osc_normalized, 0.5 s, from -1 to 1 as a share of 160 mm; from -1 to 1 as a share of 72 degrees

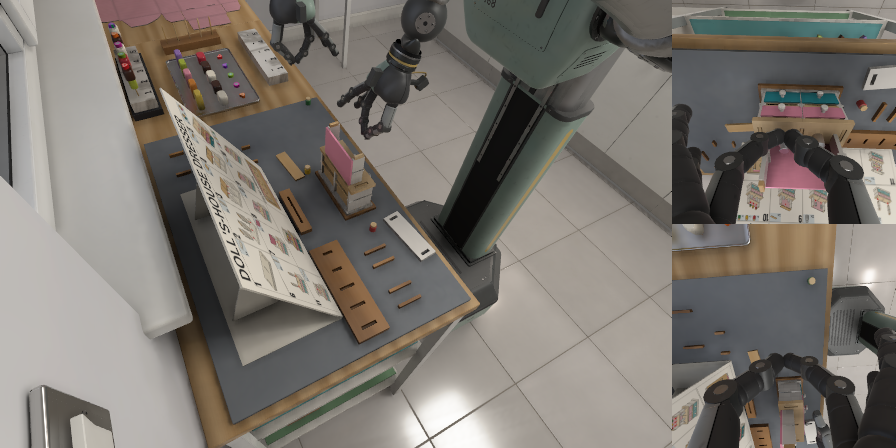R 461 -261 1004, -1 1 -100, -100 -1 1, 0, tips 0 -9 144, 23 90 139, 0 6 146, -23 91 138. L 396 -30 950, 34 -2 -94, 5 100 0, 0, tips 0 9 144, 23 -91 138, 0 -6 147, -23 -91 138. Base. Camera 761 483 1471, -30 -50 -81, -89 46 5

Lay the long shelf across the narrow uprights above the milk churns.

[0.000, 0.000, 0.000, 0.000, 0.000, 0.000, 1.00, 0.000, 0.000, 0.000, 0.000, 0.000, 0.000, 0.000, 0.000, 0.000, 0.000, 0.000, 0.000, -0.003, 0.000, -0.002, 0.000, 0.000, 0.000, 0.17, 0.000, 0.269, 0.047, 0.000, -0.047, -0.031, 0.000, -0.259, 0.047, 0.000, -0.056, -0.035, 0.000, 0.000, 0.000]
